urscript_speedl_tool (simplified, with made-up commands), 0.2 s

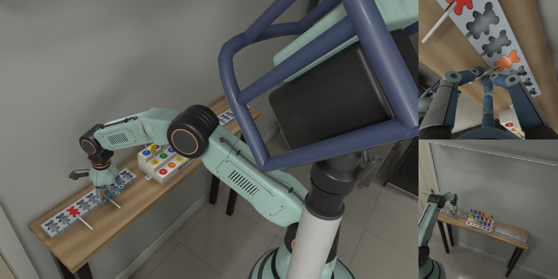R -278 870 712, 1 100 0, 23 0 97, 12, tips 0 -17 147, -6 -3 133, -15 9 147. Base. Camera 908, 5 64 77, 100 -9 0

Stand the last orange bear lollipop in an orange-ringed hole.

speedl(in_tool([-0.001, 0.003, 0.060, 0.00, 0.00, 0.04]), a=5)
rq_move(234)
set_thumb([0.000, 0.000, 0.000])
set_index([0.000, 0.000, 0.000])
set_middle([0.000, 0.000, 0.000])
set_base([0.000, 0.000, 0.00])
